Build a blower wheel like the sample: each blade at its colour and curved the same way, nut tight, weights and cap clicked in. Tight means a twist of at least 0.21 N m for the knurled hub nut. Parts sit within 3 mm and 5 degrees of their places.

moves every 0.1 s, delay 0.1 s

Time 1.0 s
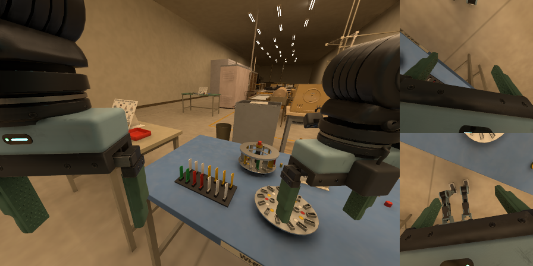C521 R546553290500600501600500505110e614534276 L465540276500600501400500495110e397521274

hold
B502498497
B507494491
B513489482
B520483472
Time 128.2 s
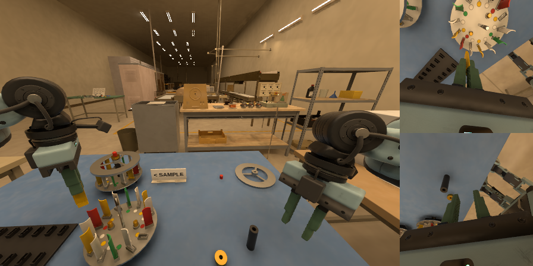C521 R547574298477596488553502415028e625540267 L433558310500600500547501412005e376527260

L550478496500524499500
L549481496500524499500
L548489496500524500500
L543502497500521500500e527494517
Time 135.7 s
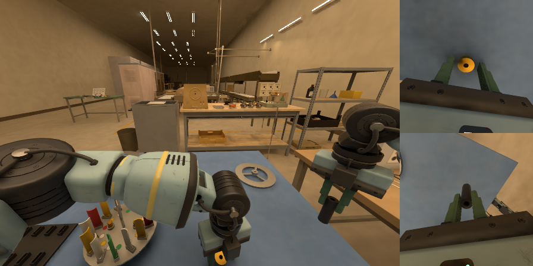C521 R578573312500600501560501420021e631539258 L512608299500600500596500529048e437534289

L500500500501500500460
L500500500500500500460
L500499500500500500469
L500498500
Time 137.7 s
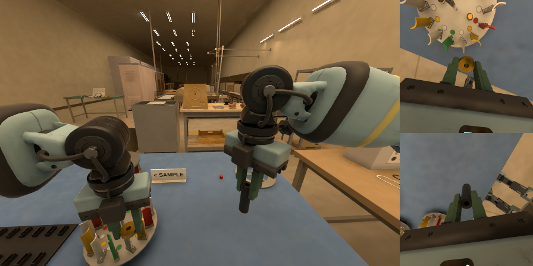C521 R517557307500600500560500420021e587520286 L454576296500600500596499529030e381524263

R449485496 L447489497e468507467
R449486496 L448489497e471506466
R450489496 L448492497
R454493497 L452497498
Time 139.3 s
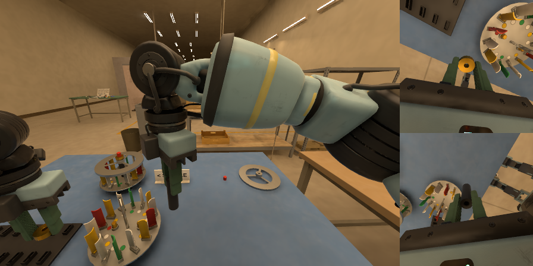C520 R482552304500600500560500420021e553515292 L418573295499600501596500529030e360533242

B533516561
L500500500499500500500 B531515557
B525512547
B516507530
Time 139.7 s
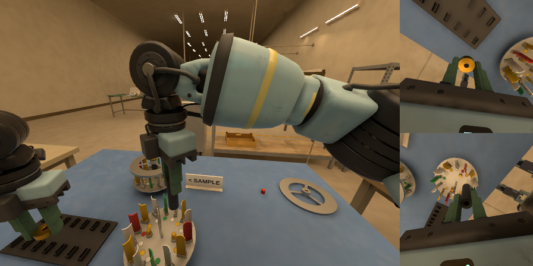C521 R483553304500600499560499420021e557515288 L418574294500600500596500529030e363533242

B506502512
hold
hold
hold
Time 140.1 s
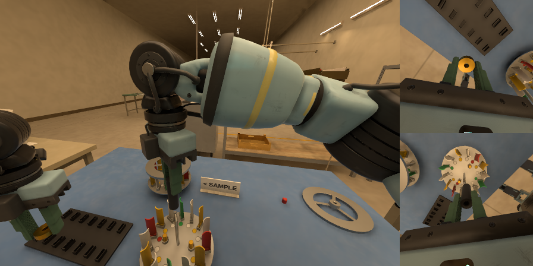C521 R483552304500600500560500420021e556515288 L418574295500600500596500529030e363533243

hold
hold
hold
R500500500
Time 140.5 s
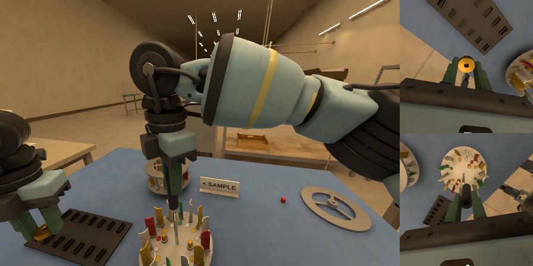C521 R483552304500600500560500420021e557515288 L418574294500600500596500529030e363533243

R499503503
R499506505
R499508505501500500500
R499508505
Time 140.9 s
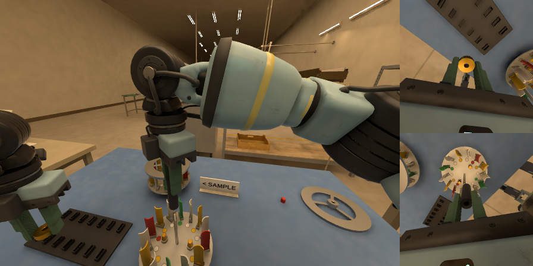C521 R482554306500600500560500420021e556516289 L418574294500600500596500529030e363533243

R499505503
hold
hold
hold
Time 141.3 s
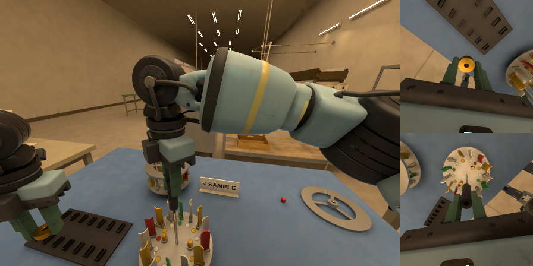C521 R482556307500600501560500420021e556517289 L418574294500600500596500529030e363533243

R500505500500500501500
R500509500
R500509500
R500508500
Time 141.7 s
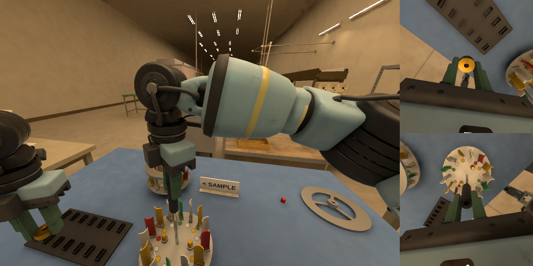C521 R482559307499600501560501420021e557519290 L418574294500600500596500529030e363533243

R500508500
R500508500
R500506500
hold
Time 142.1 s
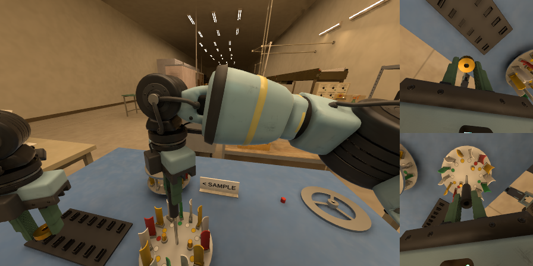C521 R482562306499600500560501420021e557520291 L418574294500600500596500529030e363533243

hold
hold
R500510500
R500522501
R500530501
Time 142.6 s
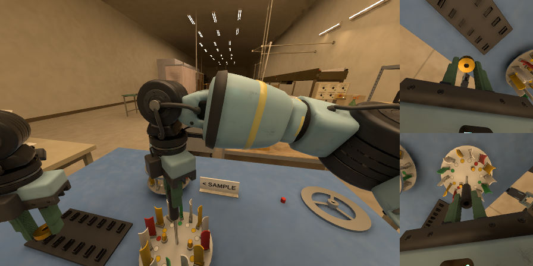C521 R482567307499600501560501420021e558522292 L418574294500600500596500529030e363533243

R500533501
R500535501
R500535501
R500528501e502510503
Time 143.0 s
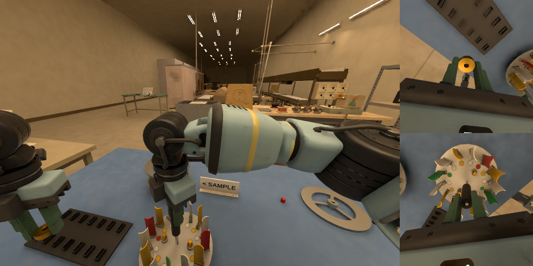C521 R482581307499600500560501420021e559530294 L418574294500600500596500529030e363533243

R500520501
R500513501
R500510501500500500517
hold
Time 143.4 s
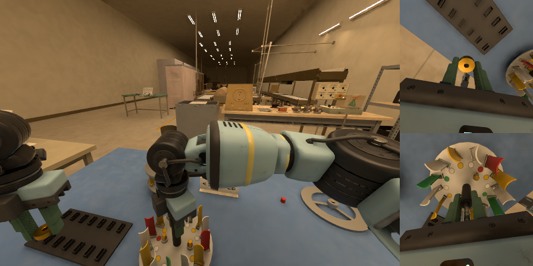C521 R482589307499600500561501420032e559533295 L418574294500600500596500529030e363533243

hold
hold
R500498499
R500489499
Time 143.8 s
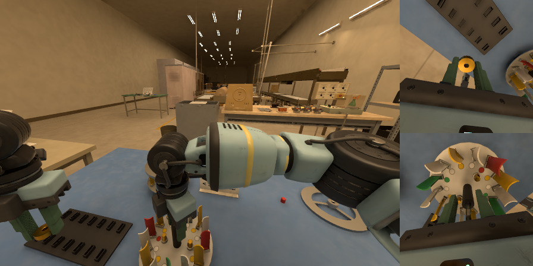C521 R482588307499600500561501420038e559533295 L418574294500600500596500529030e363533243

R500477500
R500463500
R503457500
R517464504
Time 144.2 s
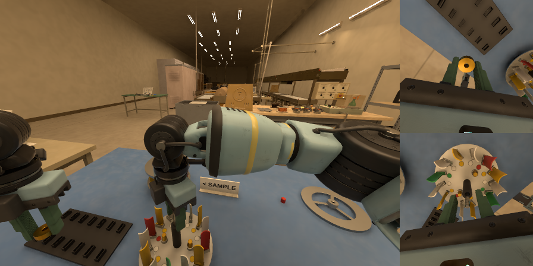C521 R482574307499600500560501420038e559526293 L418574294500600500596500529030e363533243

R534479509500501500508
R547495512
R551505513500501500500e545505496
R552510513e546506493
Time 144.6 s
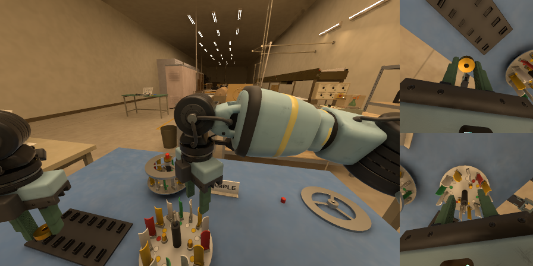C521 R500570312499600501559501420046e575525291 L418574294500600500596500529030e363533242

R552511512500501500500
R552511512
R553511513499501499500
R553511514
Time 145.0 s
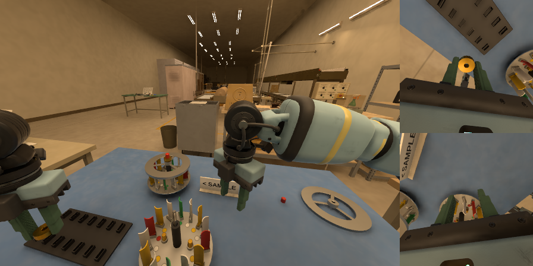C521 R523574317499600500558501419046e595530287 L418574294500600500596500529030e363533242

R552511514500501500500e537509483
R552511513
R552511513500501500500
R552511513500502500500
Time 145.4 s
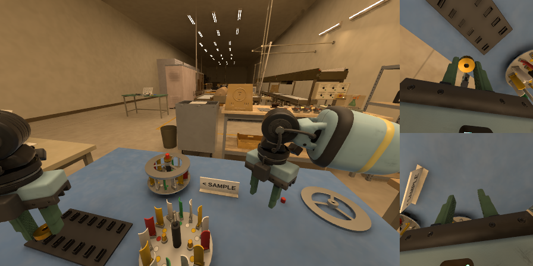C521 R546580324499600500557501418046e610535279 L418574295500600500596500529030e363533243

R552511513
R552511513e523508481
R552511513500501499500e520507482
R552510514e517508484
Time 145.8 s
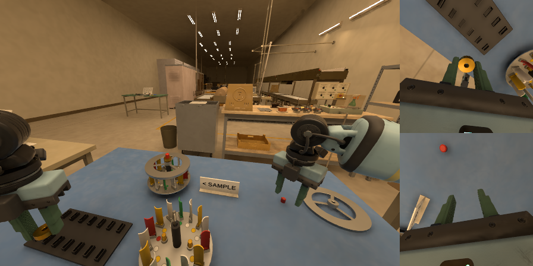C521 R570584329499600500556500417046e621540271 L418574294500600500596500529030e363533243

R552510514500501500500e515508485
R552511513e513507486
R552511513500501500500e510506489
R552511514501501500500e507506493
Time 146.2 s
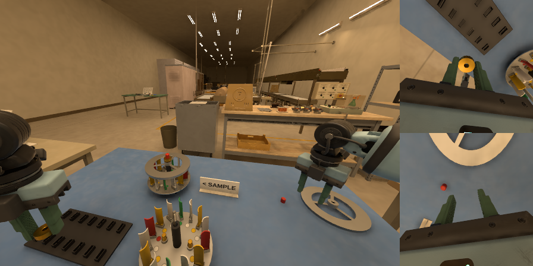C521 R592589335499600500555500416046e626543266 L418574295500600500596500529030e363533243

R552511514501502500500e505505495
R550514513
R546516512
R532517508
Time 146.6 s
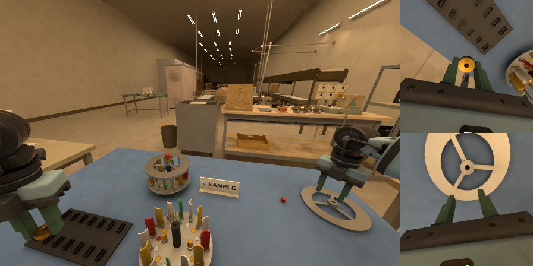C521 R616596341499600500553500415046e628545265 L418574294500600500596500529030e363533243

R517516505
R505510502
hold
hold
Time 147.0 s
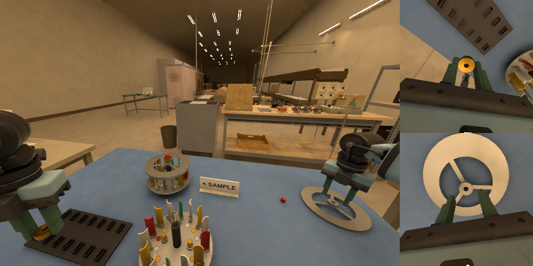C521 R619599342499600500554500416046e627547265 L418574294500600500596500529030e363533243

hold
R503506502500501499500
R506512503
R505515502
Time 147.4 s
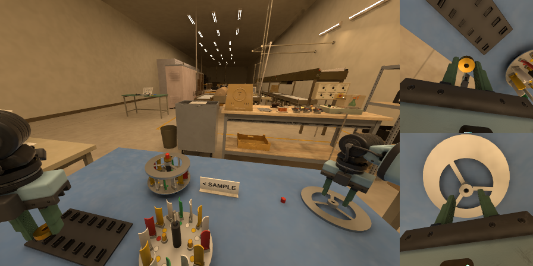C521 R620603343500600500553500415046e627548265 L418574294500600500596500529030e363533243

R502514501
R500510501
R500505500
R500502500
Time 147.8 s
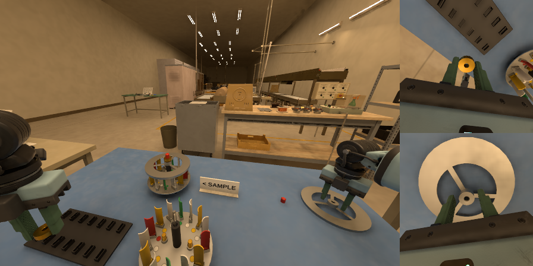C521 R621606343500600500553500415046e627550266 L418574294500600500596500529030e363533243

R500501500
R500500500500500500460
R500500500500500500460
R500500500500500500461
